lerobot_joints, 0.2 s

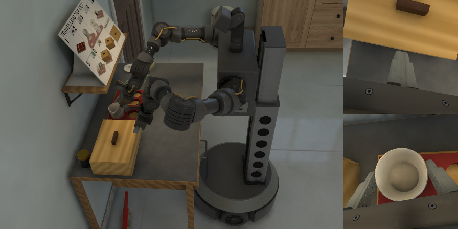R joints 103 -11 -114 71 -58 -16 -16, 667 80 834, 61 10 -79, 18 -98 1, 81. L joints 134 51 -123 129 -69 -2 -16, 499 340 934, 43 0 -90, 0 -100 0, 0. Torso joints 584. Base. Camera 147 1449 2083, 12 -72 -68, -99 -10 -6
{"right_j1.pos": 103.1, "right_j2.pos": -11.0, "right_j3.pos": -114.2, "right_j4.pos": 71.4, "right_j5.pos": -58.1, "right_j6.pos": -16.2, "right_j7.pos": -16.4, "right_grip.pos": 74, "left_j1.pos": 134.0, "left_j2.pos": 51.4, "left_j3.pos": -123.1, "left_j4.pos": 129.4, "left_j5.pos": -68.8, "left_j6.pos": -2.3, "left_j7.pos": -15.9, "left_grip.pos": 0, "t1.pos": 583.9, "forward.pos": 0.0, "left.pos": 0.0, "turn_left.pos": 0.0}

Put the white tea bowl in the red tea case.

{"right_j1.pos": 102.2, "right_j2.pos": -11.1, "right_j3.pos": -114.6, "right_j4.pos": 71.4, "right_j5.pos": -57.6, "right_j6.pos": -17.0, "right_j7.pos": -16.4, "right_grip.pos": 71, "left_j1.pos": 134.1, "left_j2.pos": 51.4, "left_j3.pos": -123.1, "left_j4.pos": 129.5, "left_j5.pos": -68.9, "left_j6.pos": -2.3, "left_j7.pos": -15.9, "left_grip.pos": 3, "t1.pos": 584.0, "forward.pos": 0.1, "left.pos": 0.0, "turn_left.pos": 0.0}
